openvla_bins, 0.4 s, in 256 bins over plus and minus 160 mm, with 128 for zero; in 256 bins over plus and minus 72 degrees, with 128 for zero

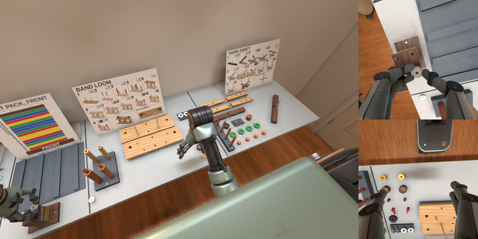R 70 134 715, 0 60 80, -92 30 -23, 126, tips 0 -75 146, 12 74 147, -12 74 147. L -563 336 601, 0 60 80, -6 -80 60, 13, tips 0 15 145, 12 -16 146, -12 -15 146. Base. Camera 787, 0 -60 -80

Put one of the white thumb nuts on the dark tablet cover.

128 128 128 128 128 128 255 128 128 128 128 128 128 128 128 128 128 130 130 128 152 160 0 128 128 128 128 128 128 128 128 128 128 128 128
